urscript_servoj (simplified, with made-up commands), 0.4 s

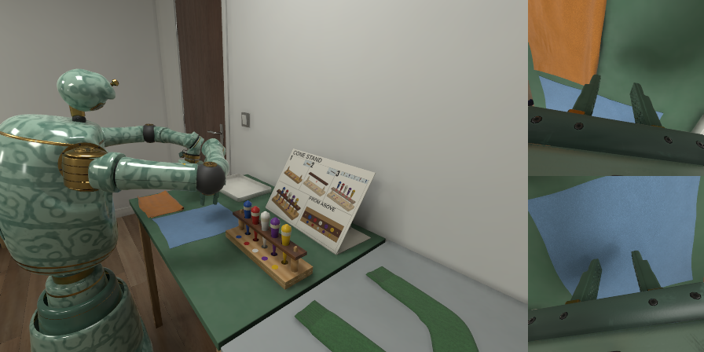R joints 94 34 -83 101 137 -127 24, 474 -156 88, -19 -7 -98, -98 4 19, 44. L joints 101 20 -92 92 135 -112 15, 479 62 86, -18 1 -98, 98 -5 -18, 44. Torso joints 235. Base. Camera 71 -1030 520, 58 75 -32, 79 -61 2
right: servoj([1.6443, 0.5984, -1.4461, 1.7615, 2.3950, -2.2136, 0.4207])
right: rq_move(153)
left: servoj([1.7623, 0.3570, -1.6055, 1.6119, 2.3503, -1.9517, 0.2641])
left: rq_move(153)
set_torso([0.235])
set_base([0.000, 0.000, 0.0000])

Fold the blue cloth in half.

right: servoj([1.6001, 0.6672, -1.3569, 1.5861, 2.2195, -2.2403, 0.1751])
right: rq_move(135)
left: servoj([1.7389, 0.0695, -1.5589, 1.1803, 2.2033, -1.9409, 0.1065])
left: rq_move(136)
set_base([0.000, 0.000, -0.0001])
